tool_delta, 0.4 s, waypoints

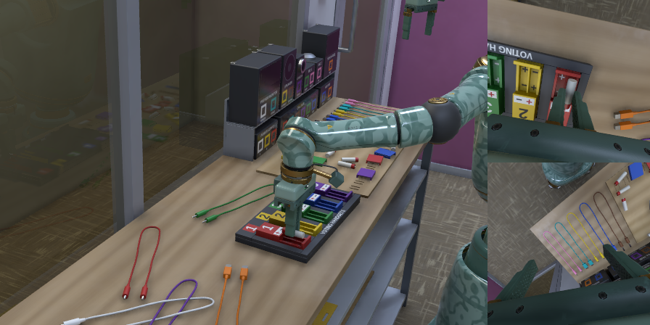R 575 445 2094, 0 100 0, -76 0 -65, 110. L 134 697 1244, 0 100 1, -48 1 -88, 13. Base. Camera 1555, 2 40 92, 100 -4 0

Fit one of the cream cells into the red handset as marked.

R500500500 L499499504499501500495 B500500500
